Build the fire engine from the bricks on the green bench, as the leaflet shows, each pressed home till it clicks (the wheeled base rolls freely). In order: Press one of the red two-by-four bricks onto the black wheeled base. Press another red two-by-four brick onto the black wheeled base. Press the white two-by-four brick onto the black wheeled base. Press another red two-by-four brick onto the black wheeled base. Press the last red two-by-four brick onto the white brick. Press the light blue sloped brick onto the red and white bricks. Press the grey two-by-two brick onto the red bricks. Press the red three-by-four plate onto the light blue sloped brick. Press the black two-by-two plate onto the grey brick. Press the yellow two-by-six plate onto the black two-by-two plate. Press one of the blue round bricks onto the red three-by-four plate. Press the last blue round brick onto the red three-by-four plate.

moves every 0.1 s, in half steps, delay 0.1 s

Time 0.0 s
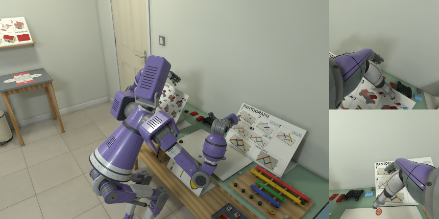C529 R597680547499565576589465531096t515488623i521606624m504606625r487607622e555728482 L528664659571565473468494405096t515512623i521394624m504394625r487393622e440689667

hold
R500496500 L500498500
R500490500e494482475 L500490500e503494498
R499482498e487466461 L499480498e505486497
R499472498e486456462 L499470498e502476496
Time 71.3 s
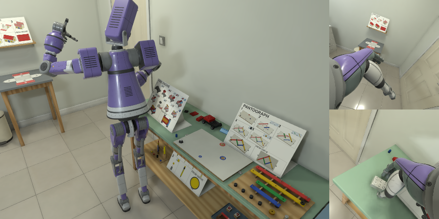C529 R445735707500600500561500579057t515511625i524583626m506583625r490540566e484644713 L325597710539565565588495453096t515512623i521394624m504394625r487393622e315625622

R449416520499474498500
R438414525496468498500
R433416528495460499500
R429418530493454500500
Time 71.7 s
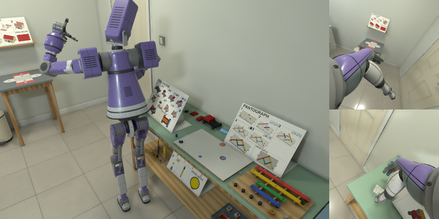C529 R433717712501600499544500590078t515500625i524593626m506593625r490540566e480632718 L325597710539565565588495453096t515512623i521394624m504394625r487393622e315625622

R428424531491450501500
R424428533491446501500
R428436531490444503500
R430444527490442506500
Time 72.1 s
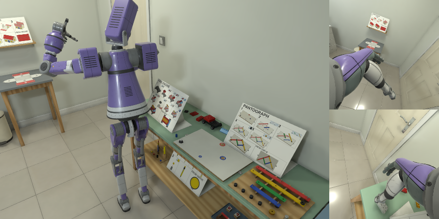C529 R418701719503600493507507600078t515500625i524593626m506593625r490540566e479618720 L325597710539565565588495453096t515512623i521394624m504394625r487393622e315625622

R434452525489442509500
R436460521489442509500
R441468518490444511500
R442474516491444512500e503476501
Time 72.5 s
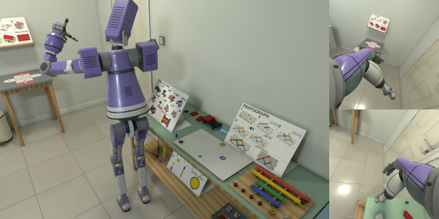C529 R403691723502599486464513592078t515500625i524593626m506593625r490540566e481611721 L325597710539565565588495453096t515512623i521394624m504394625r487393622e315625622

R444482512495444515500e498484501
R444490507497442515500e493494500
R448500503498444517500e488502500
R448510498501444518500
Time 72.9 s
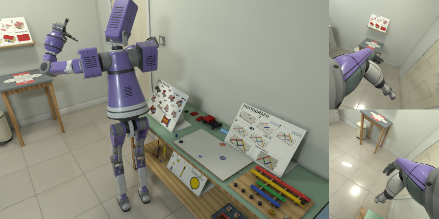C529 R391688725499599483428511568078t515500625i524593626m506593625r490540566e479608721 L325597710539565565588495453096t515512623i521394624m504394625r487393622e315625622

R452524489505446516500
R453530483510446517500
R453542475516446516500
R456552468523448515500
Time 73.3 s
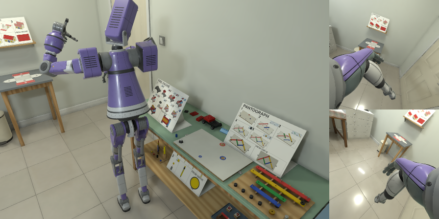C529 R380692723493599487406498534078t515500625i524593626m506593625r490540566e471611721 L325597710539565565588495453096t515512623i521394624m504394625r487393622e315625623

R458564460530450515500
R461570453533456513500
R465572449534462510500
R471566454533470509500
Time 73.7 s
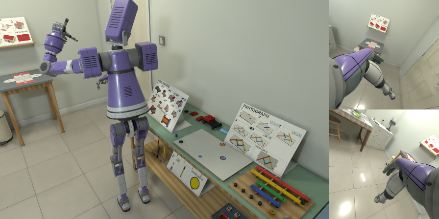C529 R371706715486599505401486497078t515500625i524593626m506593625r490540566e464626719 L324597710539565565588495453096t515512623i521394624m504394625r487393622e315625623

R478554462527476507500
R485536474521486504500
R491520484
R497508495503498501500
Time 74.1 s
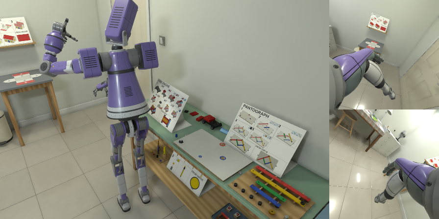C529 R366716708480596520403485479078t515500625i524593626m506593625r490540566e463638715 L325597710539565565588495453096t515512623i521394624m504394625r487393622e315625623

hold
hold
hold
hold
B499500498
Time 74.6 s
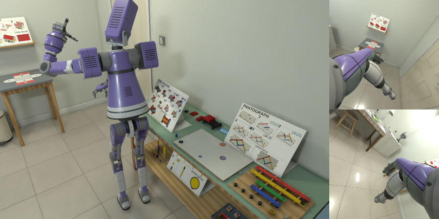C529 R366717708480596520403484479078t515500625i524593626m506593625r490540566e463637715 L325597710539565565588495453096t515512623i521394624m504394625r487393622e315625622

B498501490
B497503479
B495505469
B493506459
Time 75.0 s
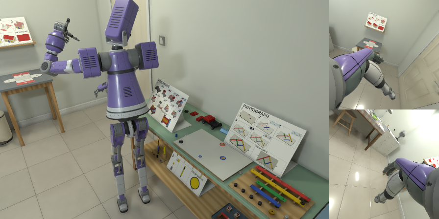C529 R371717710481596521402484484078t515500625i524593626m506593625r490540566e468637712 L329597714542565563585495448096t515512623i521394624m504394625r487393622e315625627

B491507449
B490508440
B490509433
B489510429
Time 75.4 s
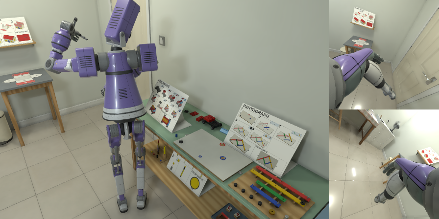C529 R387717714485596524401484501078t515500625i524593626m506593625r490540566e482637699 L347597725552565555575495434096t515512623i521394624m504394625r487393622e317625643

B488510424
B488510423
B487511419
B487511421
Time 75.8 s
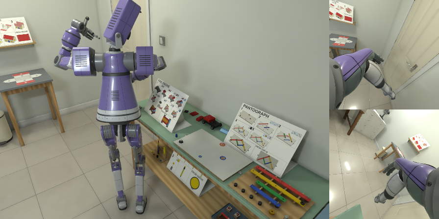C529 R409717716491596527404484524078t515500625i524593626m506593625r490540566e498637679 L373597736564565541558495419096t515512623i521394624m504394625r487393622e325625662

B488511422
B488511427
B489510430
R500500500 B490508437
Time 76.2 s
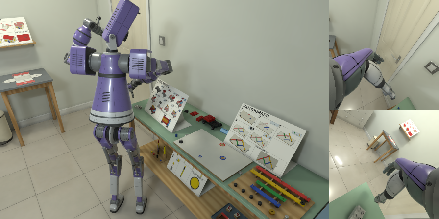C529 R429717712498596528412484545078t515500625i524593626m506593625r490540566e508637657 L398597740571565526538495408096t515512623i521394624m504394625r487393622e336625679

B491507444
B492506454
B494505462
B496504472
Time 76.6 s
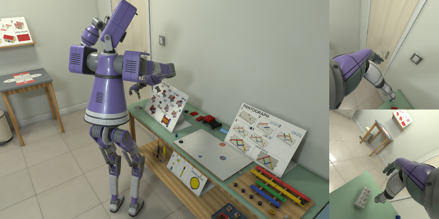C529 R443717708502596528420484558078t515500625i524593626m506593625r490540566e513637641 L416597740574565515524495403096t515512623i521394624m504394625r487393622e345625688

B497502483
hold
hold
hold
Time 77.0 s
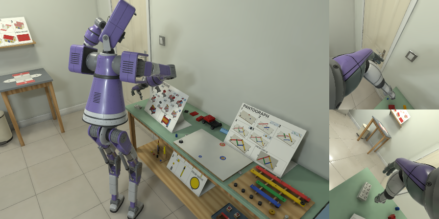C529 R445717706503596528421484560078t515500625i524593626m506593625r490540566e513637637 L420597739575565513521495402096t515512623i521394624m504394625r487393622e347625690

hold
hold
hold
hold
R500508498497502508500
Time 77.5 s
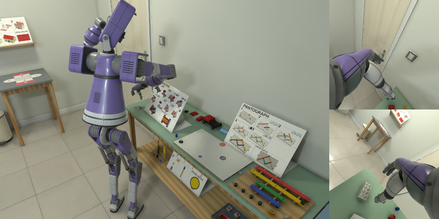C529 R445717707503596528421485560078t515500625i524593626m506593625r490540566e513637638 L420597739575565513521495402096t515512623i521394624m504394625r487393622e347625690

R502516498493504515500
R503526496488506522500
R501530496484508524500
R494534499485506505500
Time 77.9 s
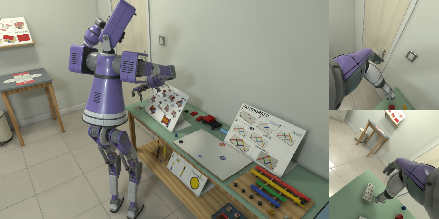C529 R445722705490597520427479565078t515500625i524593626m506593625r490540566e512638638 L420597739575565513521495402096t515512623i521394624m504394625r487393622e347625690

R489534504487500483500
R491534505493494472500
R495530505501492470500
R500530502503494474500
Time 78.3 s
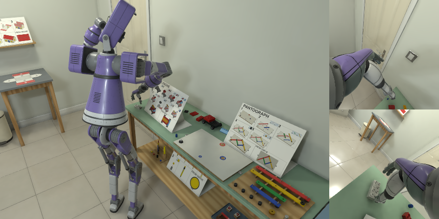C529 R444729706506599515423495564078t515500625i524593626m506593625r490540566e503636645 L420597740575565513521495402096t515512623i521394624m504394625r487393622e347625690

R502526502503496484500
R502516500501498492500
hold
hold
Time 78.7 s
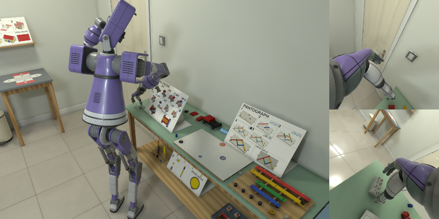C529 R445733706513598516422500562078t515500625i524593626m506593625r490540566e500638646 L420597739575565513521495402096t515512623i521394624m504394625r487393622e347625690

hold
hold
R502512502500496500500
R503524505500494500500
R503528505
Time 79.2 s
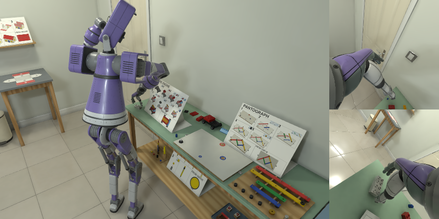C529 R445735707513598517420500560078t515500625i524593626m506593625r490540566e498638647 L420597739575565513521495402096t515512623i521394624m504394625r487393622e347625690

R502526502500498500500t500502500i500499500m500497500
R500524500t500504500i500497500m500495500
R500520500t500504500m500495500
Rt500504500i500497500m500495500
